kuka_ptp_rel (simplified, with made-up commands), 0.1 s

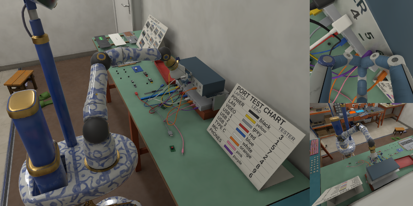R joints -78 58 -79 87 62 49 57, 622 287 975, 56 2 -83, 38 -90 23, 0, tips 0 -7 134, 5 4 131, -7 6 135. Torso joints 474. Base. Camera 28 -838 1722, 27 77 -57, 94 -35 -3

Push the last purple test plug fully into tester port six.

PTP_REL {A1 0.19, A2 0.06, A3 0.07, A4 -0.23, A5 0.00, A6 0.06, A7 0.04}
GRIP(19.0)
SET_thumb({thumb_x 0.0, thumb_y 1.0, thumb_z -1.0})
SET_index({index_x -1.0, index_y -0.5, index_z -1.5})
SET_middle({middle_x 0.5, middle_y -0.5, middle_z -1.5})
